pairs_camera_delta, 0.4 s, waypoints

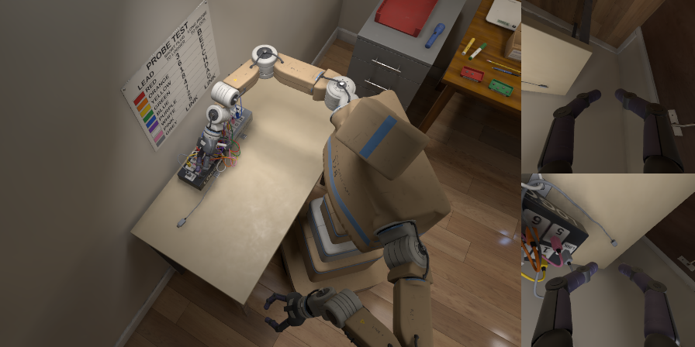R -227 -6 1386, -35 85 39, 31 50 -81, 30, tips 0 -24 146, 0 23 147. L 24 430 1150, -67 35 65, 6 90 -43, 20, tips 0 18 146, 0 -18 147. Base. Camera 1389, -2 -43 -90

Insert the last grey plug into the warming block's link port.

R: position x=-2 y=+46 z=-11 rotation rx=-17.5 ry=+29.8 rz=+16.1 grip=-1 thumb thumb_x=+0 thumb_y=+0 thumb_z=+0 index index_x=+0 index_y=+0 index_z=+0 | L: position x=+0 y=+0 z=+0 grip=-1 thumb thumb_x=+0 thumb_y=-1 thumb_z=+0 index index_x=+0 index_y=+0 index_z=+0 | base forward=+0 left=+0 turn_left=+0.1
